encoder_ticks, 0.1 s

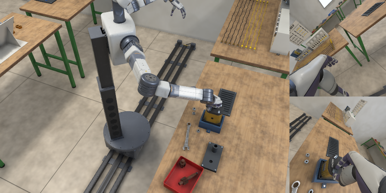R joints 42 98 -60 83 130 -49 -58, 433 -598 181, -1 0 -100, 89 46 -1, 3, tips 14 34 124, 16 60 125, 7 44 67, -10 40 59, -21 40 53. L joints 60 53 -40 65 87 -75 -40, 645 425 217, 1 0 -100, -76 65 0, 96, tips 15 10 123, 21 -103 125, 4 -104 126, -13 -104 122, -29 -103 103. Torso joints 816. Base. Camera -217 -1457 1372, 19 66 -73, 95 -30 -3
2530,3164,1360,2995,3531,1489,1393,3,14,34,124,16,60,125,7,44,67,-10,40,59,-21,40,53,2733,2657,1587,2790,3036,1196,1590,96,15,10,123,21,-103,125,4,-104,126,-13,-104,122,-29,-103,103,816,0,0,2048

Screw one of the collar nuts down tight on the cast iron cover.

2478,3227,1362,3109,3385,1665,1736,0,16,47,120,18,46,120,7,44,64,-10,41,58,-21,41,51,2733,2658,1587,2793,3036,1196,1592,96,15,10,123,21,-103,125,4,-105,126,-13,-104,122,-28,-103,103,816,0,0,2048
